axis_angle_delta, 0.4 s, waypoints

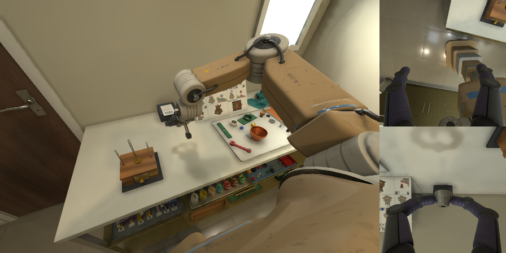R 513 -293 175, 60 -18 -78, 29 96 0, 25, tips 0 -20 130, 0 21 131. L 318 298 438, 0 0 -100, 0 -100 0, 126, tips 0 75 146, 0 -74 147. Base. Head -36 42. Camera 89 -50 593, 60 -43 -67, -58 -81 0

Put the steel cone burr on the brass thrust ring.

right position: -0.6 14.0 5.4; rotation: -0.45 0.11 0.89 1.1; gripper: 1.0; thumb: 0.0 0.8 -0.4; index: 0.0 -1.2 -0.5
left position: 0.0 0.2 0.0; rotation: -0.99 -0.16 -0.01 0.2
